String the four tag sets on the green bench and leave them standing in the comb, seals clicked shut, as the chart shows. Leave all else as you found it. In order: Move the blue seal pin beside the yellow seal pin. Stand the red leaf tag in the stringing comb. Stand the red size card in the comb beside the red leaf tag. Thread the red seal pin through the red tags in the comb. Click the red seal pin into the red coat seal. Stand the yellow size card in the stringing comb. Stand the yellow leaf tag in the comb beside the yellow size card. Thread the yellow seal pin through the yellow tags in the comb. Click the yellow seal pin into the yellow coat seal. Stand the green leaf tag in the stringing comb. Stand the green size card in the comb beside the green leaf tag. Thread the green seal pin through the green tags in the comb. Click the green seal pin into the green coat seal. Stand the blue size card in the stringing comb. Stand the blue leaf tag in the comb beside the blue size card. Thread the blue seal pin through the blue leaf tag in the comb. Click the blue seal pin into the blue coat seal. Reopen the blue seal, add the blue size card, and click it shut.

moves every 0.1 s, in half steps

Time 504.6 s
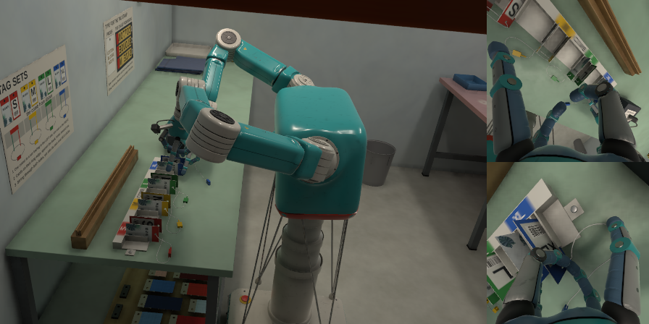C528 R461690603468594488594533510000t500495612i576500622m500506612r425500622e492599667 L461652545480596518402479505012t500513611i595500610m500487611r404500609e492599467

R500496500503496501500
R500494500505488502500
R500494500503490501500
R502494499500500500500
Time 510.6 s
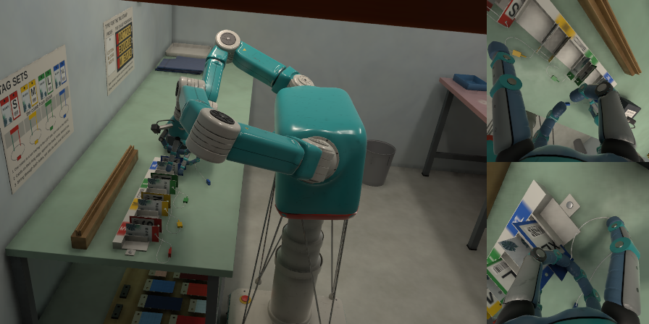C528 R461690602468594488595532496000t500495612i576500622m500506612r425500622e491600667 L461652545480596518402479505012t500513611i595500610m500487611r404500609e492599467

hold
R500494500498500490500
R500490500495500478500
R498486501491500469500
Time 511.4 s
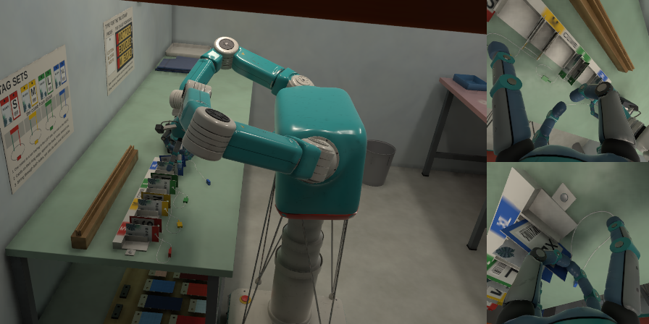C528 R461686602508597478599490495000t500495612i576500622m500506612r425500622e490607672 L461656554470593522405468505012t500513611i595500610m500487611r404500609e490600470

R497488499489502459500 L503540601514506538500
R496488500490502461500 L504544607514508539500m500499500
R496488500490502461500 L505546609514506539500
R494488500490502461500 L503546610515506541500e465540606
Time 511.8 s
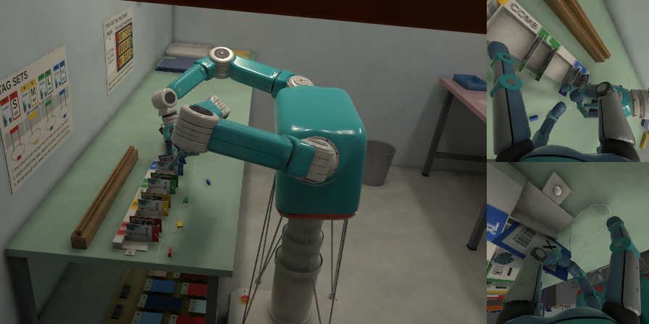C528 R460684602537588470592460495000t500495612i576500622m500506612r425500622e487616670 L461666578446578533419442505013t500513611i595500610m500487611r404500609e481606489

R494490500492502460500 L501542606515506541500
R494490500492504460500 L502534586512506534500
R493492499493506462500 L502524560507504523500
R496492500494504470500 L502510530505502513500
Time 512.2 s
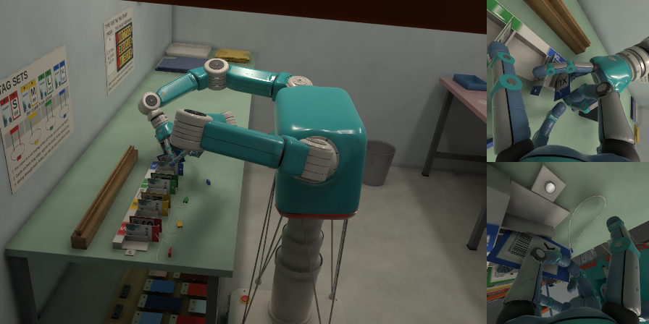C528 R459682602560572464576435496000t500495612i576500622m500506612r425500622e484625663 L461673595432562540434425503013t500513611i595500610m500486611r404500609e477616508

R500494500495502478500
R500496500499502487500
hold
R502496499 L500498500
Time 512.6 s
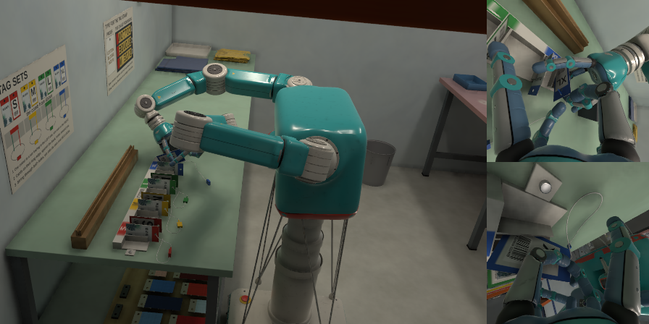C528 R458681602565566462570429496000t500495612i576500622m500506612r425500622e483629660 L461673595432561541434425503013t500513611i595500610m500486611r404500609e477617509

hold
hold
hold
L499506503
Rt500505496m500492494 L493518505
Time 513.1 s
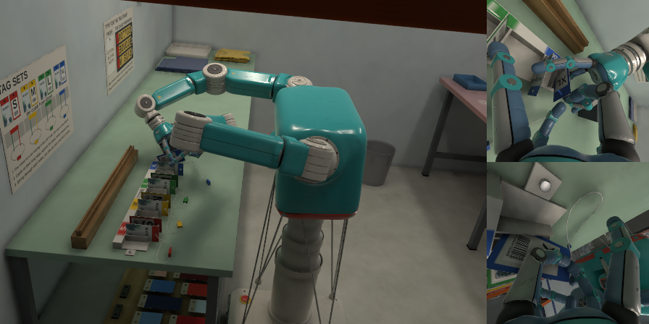C528 R459681602565566462571429496000t500495612i576500622m500506612r425500622e483629660 L460674596432561541434424503013t500513611i595500610m500486611r404500609e476617509

L490528507
L489532509
L489528509
L490522507
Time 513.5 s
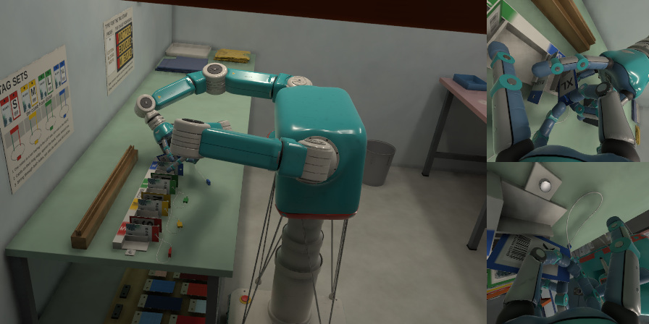C528 R458681602565566462571429496000t500495612i576500622m500506612r425500622e483629660 L457681597432561541434425503013t500513611i595500610m500486611r404500609e476623510

L493512505
L495504504
L499500503
hold
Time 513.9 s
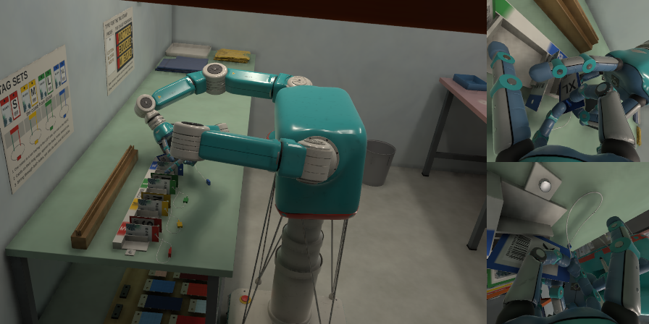C528 R458681602565566462571429496000t500495612i576500622m500506612r425500622e483629660 L456683598432561541434425503013t500513611i595500610m500486611r404500609e476625511

hold
Lt500495500i501500499m500505500
hold
Lt500495500m500505500
Lt500495500m500506500
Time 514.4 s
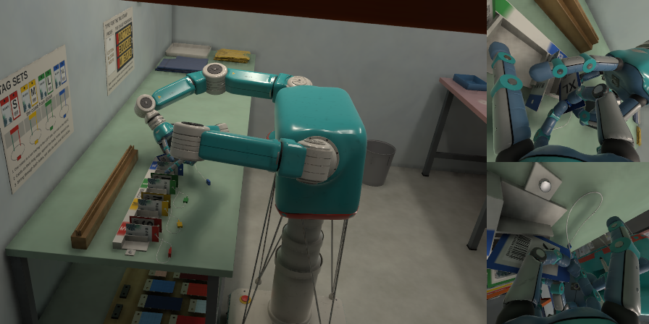C528 R458681602565566462571429496000t500495612i576500622m500506612r425500622e483629660 L456683598432561541434425503006t500509611i594500610m500490612r404500609e476625511

Lt500495500i502500498m500506500
Lt500497500m500506499
Lt500499498i501500499m500504496
R502498499 Lt500497495i499500501m500507493r503500502
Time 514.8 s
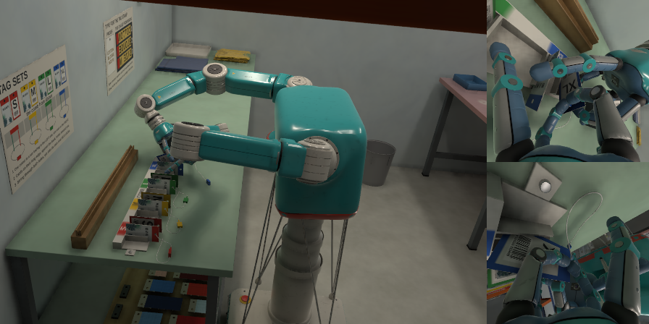C528 R458681602565566462571429496000t500495612i576500622m500506612r425500622e483629660 L456683598432561541434425503000t500506612i594500611m500493613r404500609e476625511

R502496499 L502496499t500496495i496500503r506500505
R499496503 L504494498t500495497i494500504m500507495
R499494503t500503498m500496497 Li494500504r505500504
Rt500499500m500499500 L504496498i494500504r505500504
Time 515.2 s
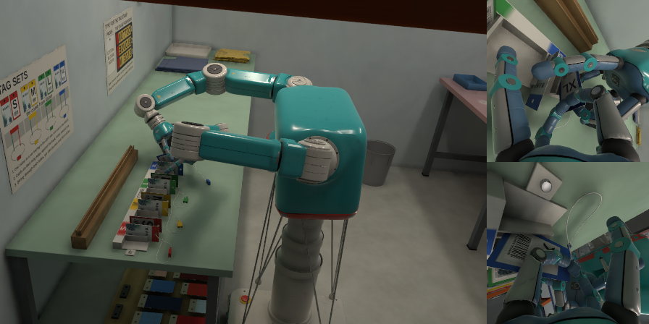C528 R458681602565566462570429496000t500495612i576500622m500507612r425500622e483629660 L456683598432561541434424503000t500505610i588500615m500494611r409500613e476625511

Rt500498500m500501500 L504496498i494500504r506500504
Rt500497500m500503500
Rt500496500m500504499 Li494500503r505500503
Rt500494500i506500497m500507499r494500497 Li495500503r505500503
